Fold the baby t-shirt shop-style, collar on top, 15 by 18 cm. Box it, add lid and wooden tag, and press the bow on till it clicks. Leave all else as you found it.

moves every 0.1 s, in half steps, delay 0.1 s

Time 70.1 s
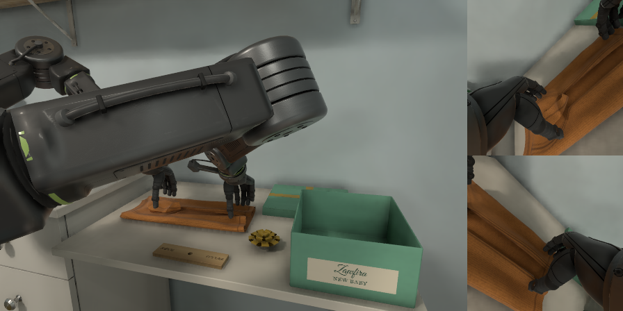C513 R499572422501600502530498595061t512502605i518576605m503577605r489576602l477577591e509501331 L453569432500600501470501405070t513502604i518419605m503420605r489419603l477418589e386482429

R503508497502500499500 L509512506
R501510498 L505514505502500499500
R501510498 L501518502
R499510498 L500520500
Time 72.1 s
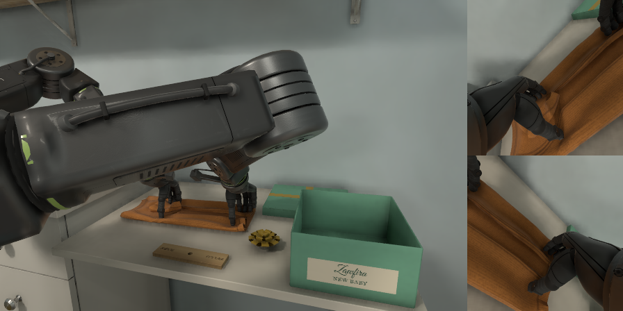C513 R500577422501600503530497595065t513500604i518577605m503577605r489578602l477578591e510504331 L455577434501600503470503405072t513503604i518419605m503419605r489418603l477418589e391488430

R501502504t501497501i500504500 Li500497500m501496500
R500502506t501496500i500506499m500504500r500504500l499504498 L501500504t500503500i500497500m501494500r500497500l500496498
Rt501496500l499504498 L499500504m500495500
R501502504t501495499i500504500m500504500r500504500l499506497 L501500504t500504499i500498500m500496500r500496500l500497498
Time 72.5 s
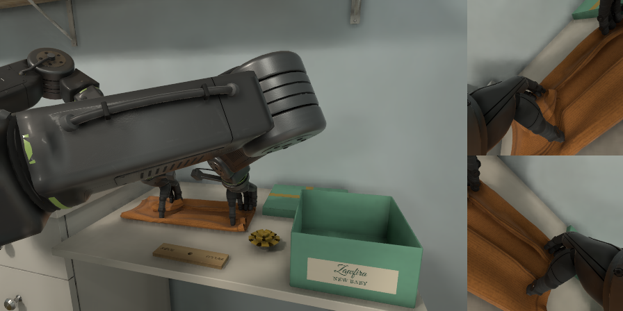C513 R501577423501600503530497595073t513496605i518583605m503582605r490582602l477580590e510504332 L455577435501600503470503405080t513507604i518415605m504414605r489415603l477416588e391488431

R501502504t501495499r500503500 L501500504m499499500
R499502504t501494498i500502500m500504500r500504500l499506497 Lt500504498i500497499m499498500r500496500l500497498e498510506
L499500502
Lm500499500l499496498
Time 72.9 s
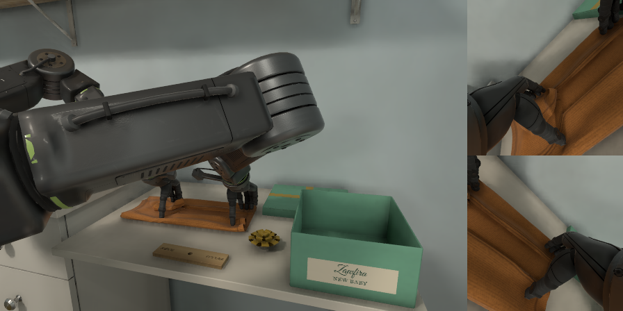C513 R501577424501600503530497595080t513492603i518586605m503585605r489586602l477583588e510504332 L456577435501600503470503405081t513510603i518413605m503411605r489411603l477416588e390489431

hold
Rt500499499m500501500 Lt500499500
Rt500501500 Lt500498501
Rt500502500 Lt500496501
Rt501504501 Lt501495501
Rt501505501 Lt501495501
